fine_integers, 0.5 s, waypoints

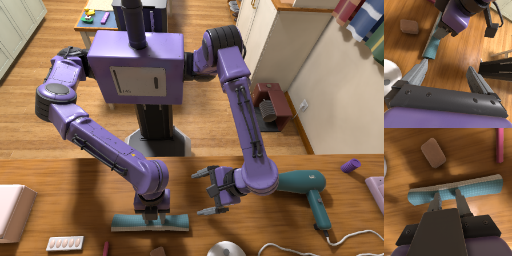R 596 79 51, 26 0 -97, -1 -100 0, 37. L 547 214 128, -6 -59 -81, -98 -14 17, 94. Base. Camera 737 146 740, -57 7 -82, 3 100 6
59603,7907,5148,31136,-85,4074,3683,54672,21447,12754,19883,-16343,4674,9396,0,0,0

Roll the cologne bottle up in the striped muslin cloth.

58627,7950,7833,31086,-96,4156,5383,54690,21436,12739,19880,-16337,4669,9396,1,0,-2
